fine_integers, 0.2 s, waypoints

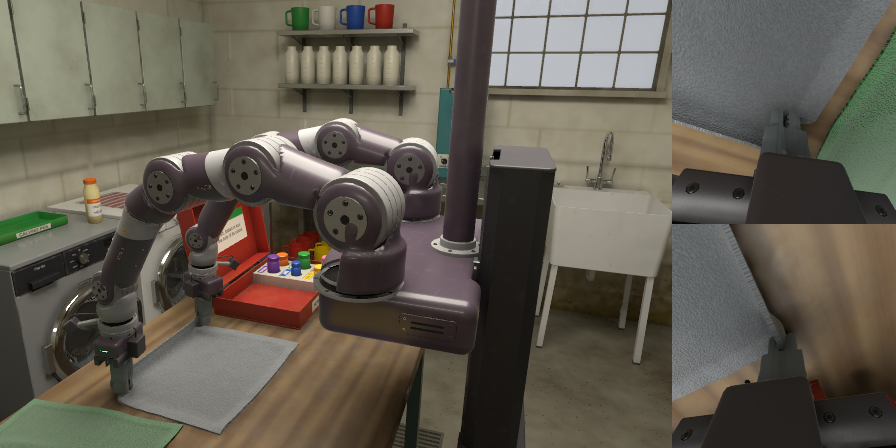R 564 -137 27, 6 0 -100, 96 -27 6, 3. L 560 152 22, 5 0 -100, -19 98 -1, 4. Base. Camera -116 814 623, 31 -91 -29, -94 -33 1
56428,-13714,2655,24725,18786,848,294,55960,15233,2246,-2888,30739,-28,368,0,0,0

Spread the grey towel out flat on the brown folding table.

56439,-13749,2650,24727,18763,853,49,55976,15236,2086,-2919,30725,-25,0,-4,-9,-1
